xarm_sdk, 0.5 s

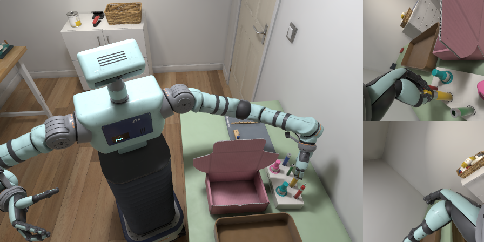R 413 -244 1268, 29 95 10, 96 -29 -2, 81, tips 13 -10 103, 18 89 104, 3 90 105. L 453 600 940, 12 16 -98, -70 72 3, 5, tips 12 -31 104, 19 -48 105, 5 -49 105. Base. Camera 751 -40 1804, -65 26 -72, 39 92 -2
right.set_servo_cartesian([413.0, -244.3, 1268.5, -12.4, -84.2, -94.7])
right.set_gripper_position(850)
right.move_thumb(12.6, -10.3, 103.3)
right.move_index(17.8, 89.0, 104.3)
right.move_middle(3.4, 89.6, 105.3)
left.set_servo_cartesian([452.9, 599.9, 939.6, 178.1, 11.2, -136.1])
left.set_gripper_position(55)
left.move_thumb(12.2, -30.7, 104.3)
left.move_index(19.4, -47.7, 104.6)
left.move_middle(5.0, -49.2, 104.6)
base.move(0.0, 0.0, 0.0)

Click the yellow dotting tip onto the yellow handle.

right.set_servo_cartesian([413.2, -244.7, 1268.2, -12.3, -84.2, -94.8])
left.set_servo_cartesian([452.6, 599.9, 925.9, 177.6, 10.9, -136.2])
left.set_gripper_position(0)
left.move_thumb(14.7, -51.1, 95.5)
left.move_index(17.7, -38.8, 100.9)
left.move_middle(4.7, -39.5, 100.0)
